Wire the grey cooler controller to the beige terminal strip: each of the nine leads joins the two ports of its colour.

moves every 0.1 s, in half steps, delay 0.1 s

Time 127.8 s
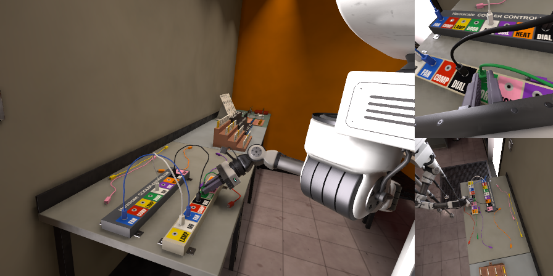C515 R500599431421560485481499598012e624569393

R500522500500500492500
R500508500499500493500
R500502500499500496500e500484508
R500498500e500484508
hold
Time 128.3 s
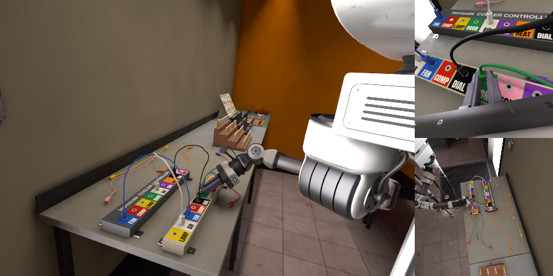C515 R500599431422561485481500598012e624568393

hold
hold
R500506500
R500514500500500500510
R500510500
R500504500499500499520
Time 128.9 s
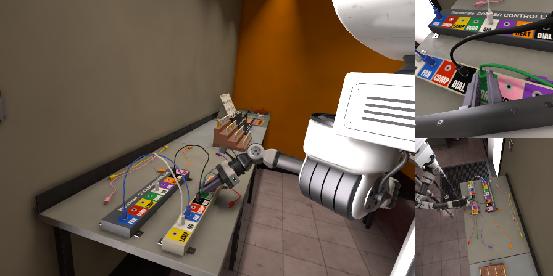C515 R500599431422561485481500598012e624567394

R500502500
hold
hold
R503498500
R520482503
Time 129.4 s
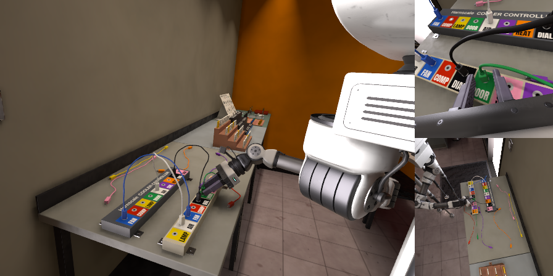C515 R500600431423561485481500598032e624567394

R541464508
R565448515504500499500e532476469
R577444520509498497500e536468465
R579450527519498493500e536456468
R572462531529496486500
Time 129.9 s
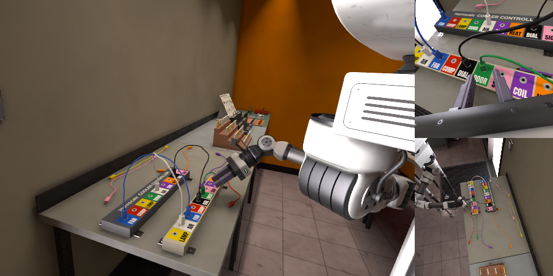C515 R512591433423563486481498598032e630563388

R569472537536496482500
R569476539537494481500
R567480541534494481500e519462479
R566482545533494479500e517460481
R564484549534494478500e514462483
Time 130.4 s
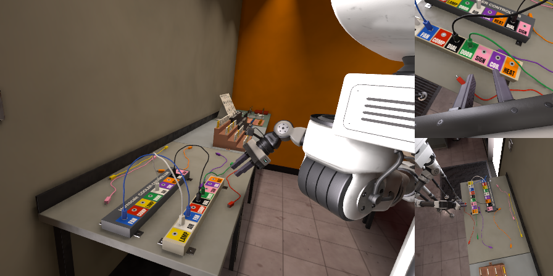C515 R529583443433574503475474593032e637553382

R564484552534492478500e512466486
R560486556533492477500e507466493
R555486560532492475500e503464503
R550490566530492474500e497466511
R544492572529492472500e494468517
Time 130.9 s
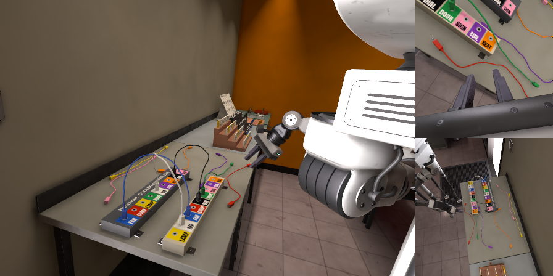C515 R545579456447582522462454580032e639544379

R534490576529492472500
R527498577529492469500
R520500581527492468500
R511502581525490468500
R500506581523490469500e467466549
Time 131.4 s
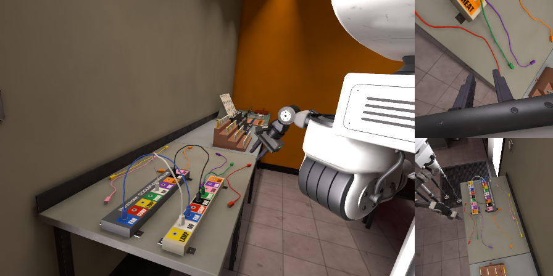C515 R553577475467586540443448564032e635536387

R493510579525492468500e461466552
R484516576523492466500
R479518573522492465500
R470520570519492465500
R466524566518492464500
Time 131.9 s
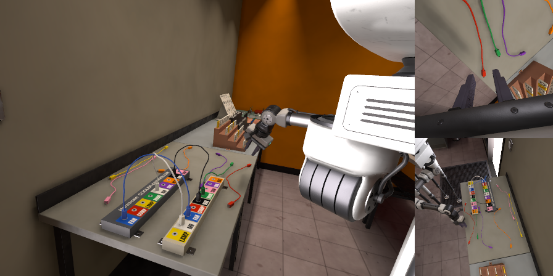C515 R551580495487583554425456549032e625530400

R461526560516492462500
R459526559516494462500
R459528556516494462500
R461532554513494462500e416498554
R464538552512496461500
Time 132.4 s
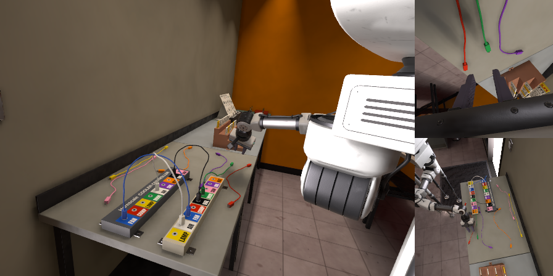C515 R542586511508575566411477538032e607528415

R469542549511496462500
R482550536508498470500
R497548523505498482500
R501532510
hold
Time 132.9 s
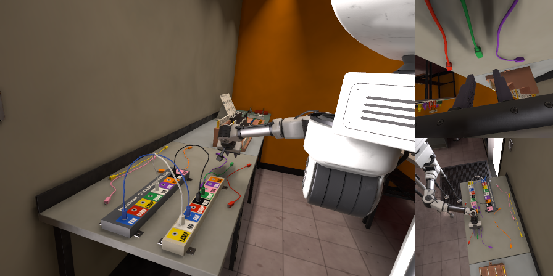C515 R536597521526565572406499534032e589532425

R500502500500500500500
hold
hold
R504516504
R508534509
R508544509500502500500
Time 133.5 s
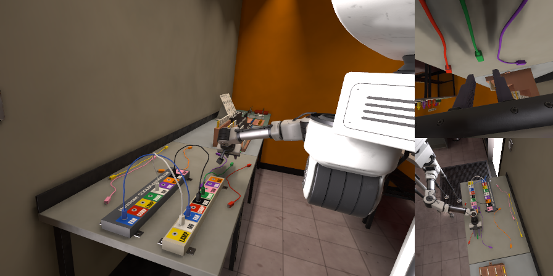C515 R536599522526564572406500534032e588533425

R505540509
R503532509
R503524509
R501516504
hold
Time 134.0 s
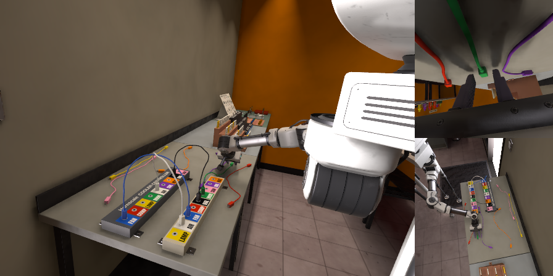C515 R538608524526564572406500534032e587539426

R500502500
R500500500500500500468
hold
hold
hold
hold
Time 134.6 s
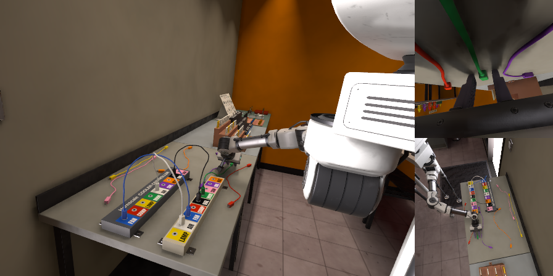C515 R538609524526564572406500534022e586540426

hold
hold
hold
R501476499500500500507e501480501
R501452496499502501500
R505430485496508510500
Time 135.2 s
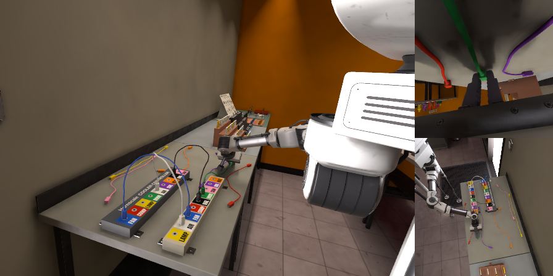C515 R538606524527564572406500534012e586539426

R508426470490516518500
R512422461487522524500
R514424454485526528500e531456484
R515428449485528528500
R515428449485530528500
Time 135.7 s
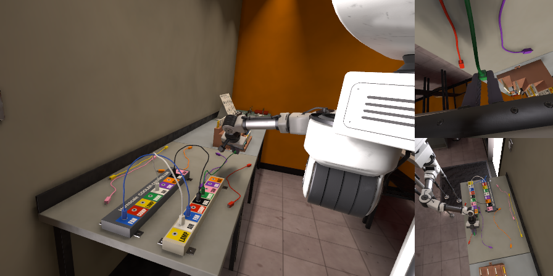C515 R541588516525575561414488550012e593529423

R515428449485530525500
R517430448485530525500
R515430447485532525500
R514430445485534522500e519468482
R507432441485534522500e514466483
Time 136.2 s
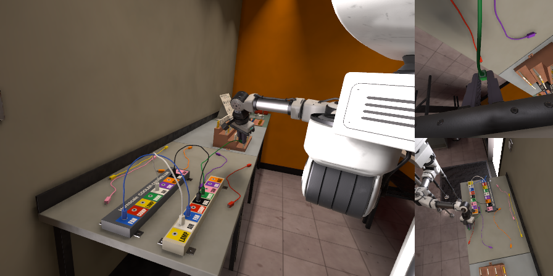C515 R545570503521587545435478572012e601521418

R500436436487534521500e514470483
R490442432487534521500e512476486
R483446430487534518500e506476489
R474452427487536518500e503480492
R467456426488538517500e496480496
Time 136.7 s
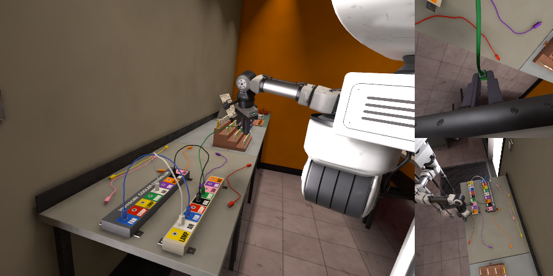C515 R543555486516594530463478590012e604514414

R460462424490538515500e494482497
R455468424490538515500e492484500
R450474426490538515500e490486501
R449478427491538514500e486486503
R446482427491538511500e484486504
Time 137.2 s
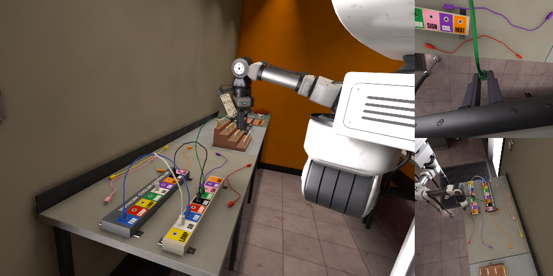C515 R533546467511598518497483598012e603509413

R446482427491540511500e482484504
R443486427493540510500e480484505
R442488428494540508500e477482505
R440490432494540508500e474480505
R439492434496542507500e472478505
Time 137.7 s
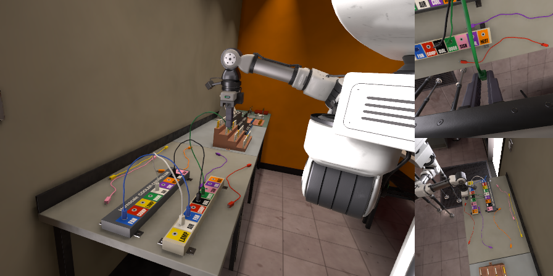C515 R519542449507599509532489594013e599505414

R439494434497542506500e469476505
R438496432499542504500e465472504
R439498434499542504500e462472504
R438498435499542504500e456488512
R436500437501542504500e449498519
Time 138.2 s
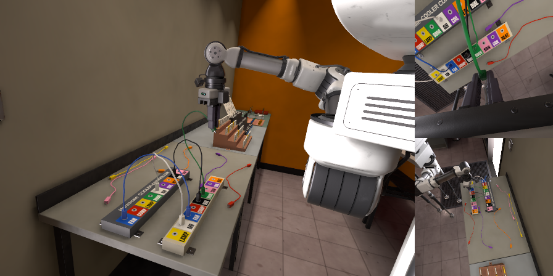C515 R503541432505600505564493576013e590498415

R436502437503542503500e443494516
R436502439503540500500e436496517
R436502439504540499500e430498517
R436504439504542499500e422508520
R435506441507542499500e419498511
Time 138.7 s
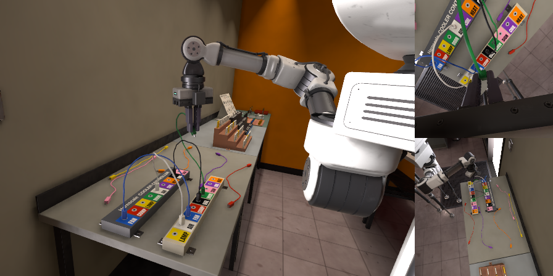C515 R487541416506600506587491549013e575497419

R433508442507542499500e416494506
R435508444509540497500e411498503
R433512445510540496500e407496495
R433516448510540496500e407490487
R430518451513540496500e401500487
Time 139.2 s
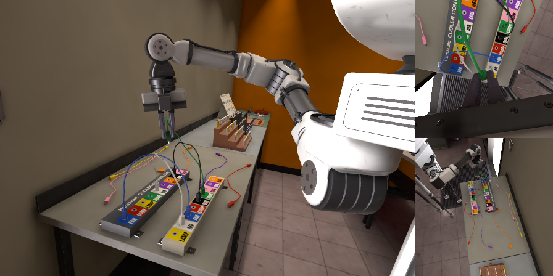C515 R471544402512599510598486515013e553497420

R430520453513540496500e400510485
R430528459514538495500
R428534466514538495500
R431542475516538496500
R434550486517538495500
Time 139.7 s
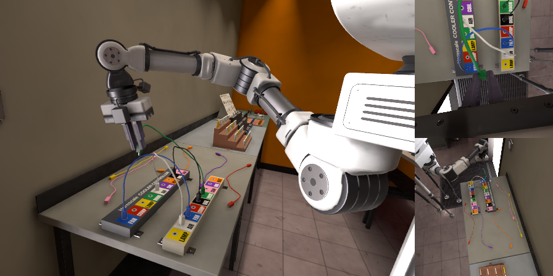C515 R453550391522596516596482479013e528497415

R441558502516536493500
R447564517517536492500
R460568533519536493500e442524475
R469568543521536493500e451520475
R478568549521534493500e457530481
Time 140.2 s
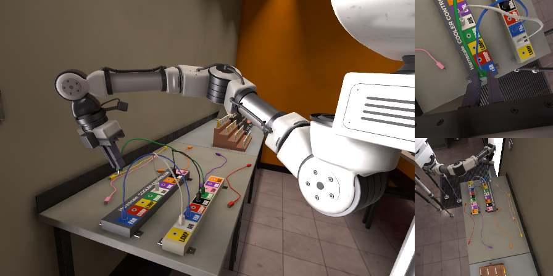C515 R439567396535591523581483444013e506504406

R481570549520534492500e455544482
R483570552523534492500e456550484
R488570551523534492500e458550482
R500568552523532492500
R515566553523532492500
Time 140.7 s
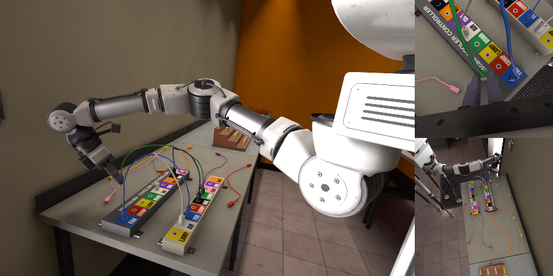C515 R436583407548584526561489422013e497514402

R534554550523528492500
R547538540519522493500
R550524529513514496500
R543516522e528492523
R525510512501502499500
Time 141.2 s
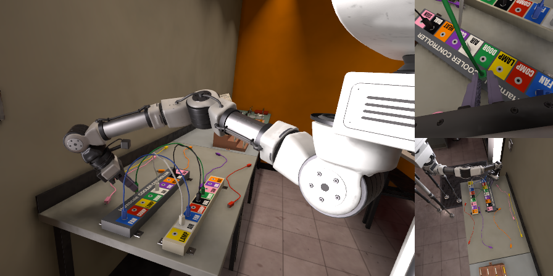C515 R446595418557577528545500410013e499521406

hold
hold
hold
hold
R510504504500500500490
R520510509
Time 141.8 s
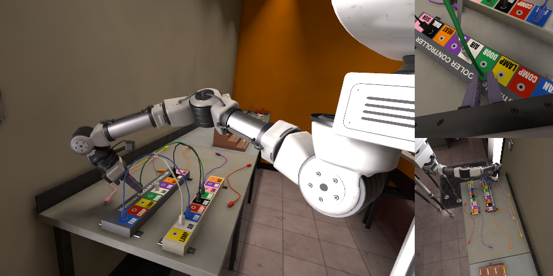C515 R448595419558577528544500410013e500520407

R527512513
R527510513
R525504512
R521502510
R513500507
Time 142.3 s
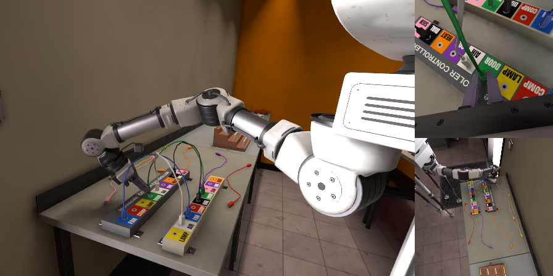C515 R454597422558577528544500410012e504520410

R506502503
R500506500
R500512500
R500516500
R500520500e497502497
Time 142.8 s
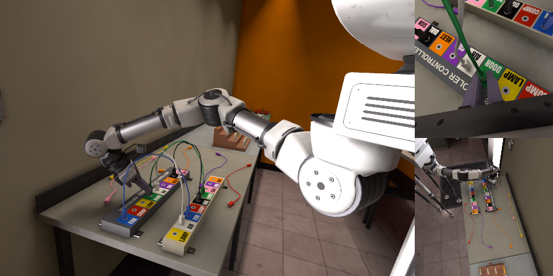C515 R455598422558576528544500410012e505520411

R499528499500500503500
R499536499497500506500
R497540500496500507500
R499546501
hold
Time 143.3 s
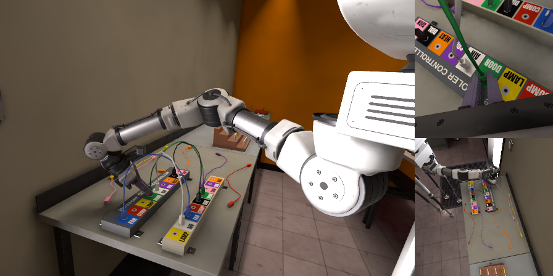C515 R455600422558576529544501410012e504521411

R499536501
R499522501496500504500
R499506501497500503500
R499500501
R499496501499498501500
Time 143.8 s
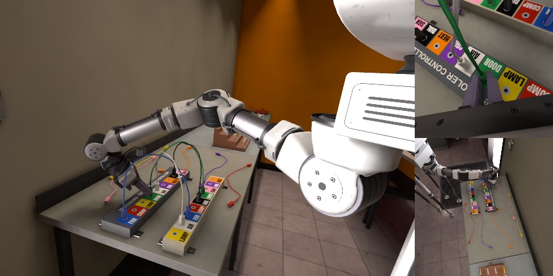C515 R455600422558576529544501410012e504521411

hold
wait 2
R499504501
R499512501499500501510
R499508501
R499502501500500500520
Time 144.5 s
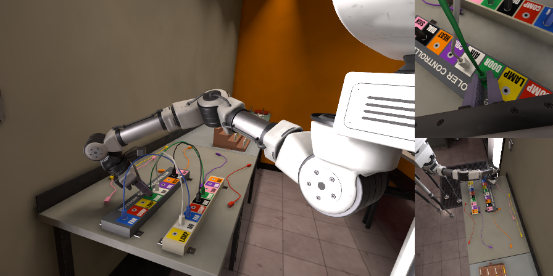C515 R455600422558576529544500410012e505521411

hold
hold
R499498499499500501500
R496496499
R485478493
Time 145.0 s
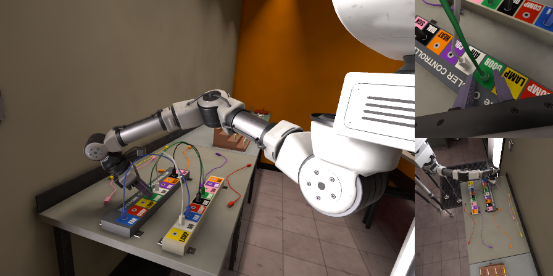C515 R455600422558576528544500410032e505521411

R472454485e481480480
R457432478e469472468
R450420476
R451406478
R462398484
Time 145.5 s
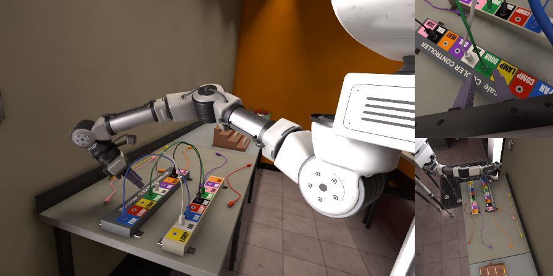C515 R447588419558577528544500410032e500516406

R477388497e489452472
R488388511e496438467
R491394534e492438460
R488404554e482452453
R485416565e473472451
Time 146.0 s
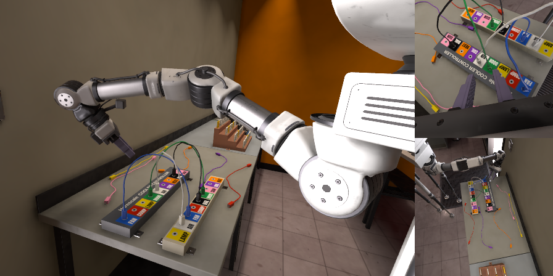C515 R441561420558577528544500410032e497504398

R486428566e464488448
R489442558e460506453
R492458541500498500500e470512465
R495480518
hold
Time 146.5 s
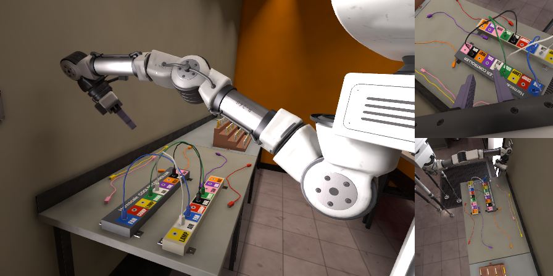C515 R438544434558577528544500410032e489502386

hold
hold
hold
R512494513
R526488525e529480525
R546490542e547474543
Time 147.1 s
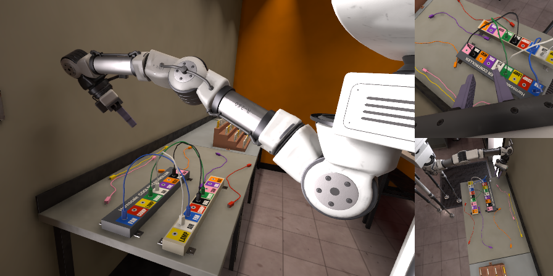C515 R438543435558577528544500410032e489502386

R558498552e561474555
R558504555e560484553
R549502545501500501500e551490548
R528502526e531498529
hold
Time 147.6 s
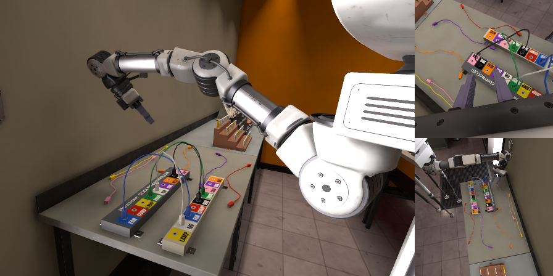C515 R451542447557577529544500410032e502497398

hold
hold
hold
B499499500
B493496500
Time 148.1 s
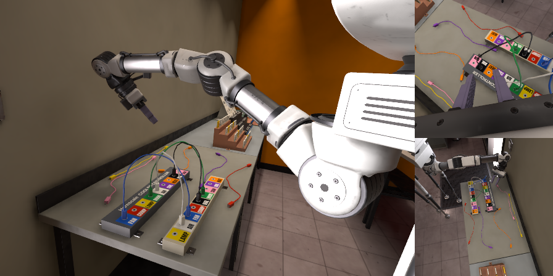C515 R452542448557577529544501410032e503497399

B481489500
B468481500
B456473500
B449469500
B446468499
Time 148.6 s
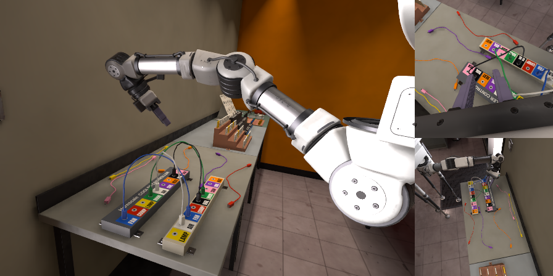C515 R467542443557577529544501410032e515497395

B449469499
R500500500 B456473500
B466479500
B480488500
hold
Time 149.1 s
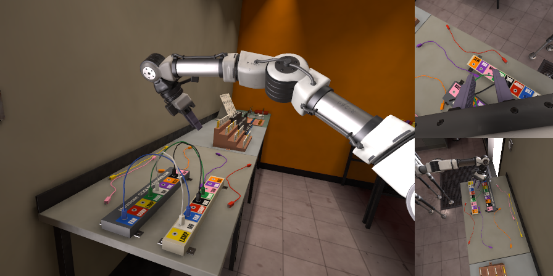C515 R493542435557577529544501410032e542497387

hold
hold
hold
hold
hold
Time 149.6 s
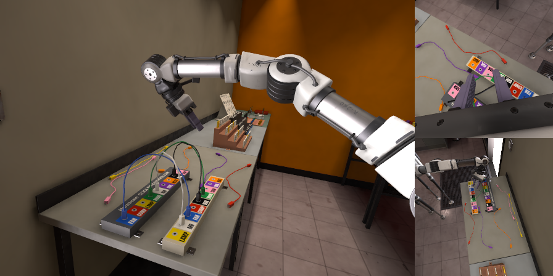C515 R493542435557577529544501410032e544497387

hold
hold
hold
R504482507496500504500
R505470517489498508500
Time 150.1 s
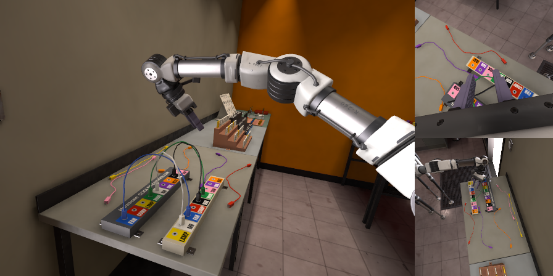C515 R493542435557577529544501410032e544497387

R515484538480498517500
R520516556473496521500
R523538567470496523500
R523546564470494526500
R524548557471494528500
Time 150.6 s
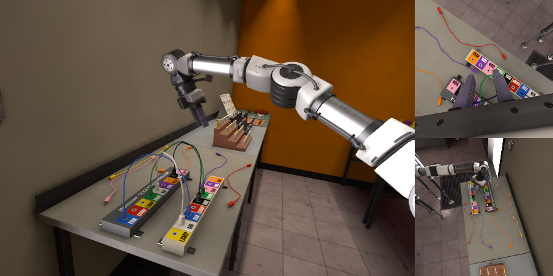C515 R497543447544589513547489413032e548500392

R527550554471494528500
R529554547471494528500
R533558540473492529500
R539560529473492529500
R542560518474494531500
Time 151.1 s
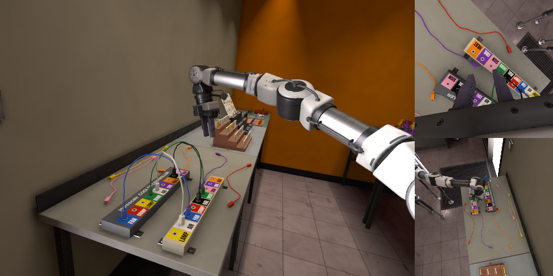C515 R505557459521597491556481420032e557510402

R542564504474494531500
R545564492477494531500
R544562480477492531500e611518532
R543556470477494534500
R542552457477494534500
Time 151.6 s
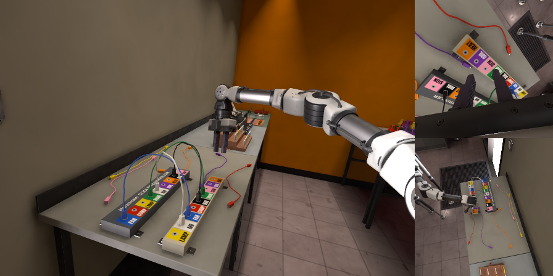C515 R516573458496595471566480428032e582515413

R541550450477494534500
R536544440477494534500
R532540436478494535500e606544498
R530538433481496535500
R528540434481496535500
